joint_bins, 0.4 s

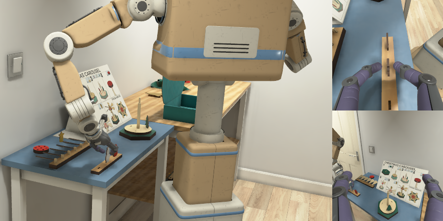R joints 32 38 -14 103 -65 26 139, 400 -111 1252, 12 99 -7, 99 -12 -2, 126, tips 0 -74 146, 0 74 147. L joints -4 66 -106 93 54 5 134, 109 351 855, 57 -43 -70, -60 -80 0, 20, tips 0 19 146, 0 -18 147. Torso joints 681. Base. Camera -1459 659 1467, 91 -31 -27, -30 -95 7

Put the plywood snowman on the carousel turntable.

128 128 128 128 128 128 128 255 128 128 128 128 128 128 128 127 128 128 128 127 127 29 128 125 128 128 132 128 128 128 128 128
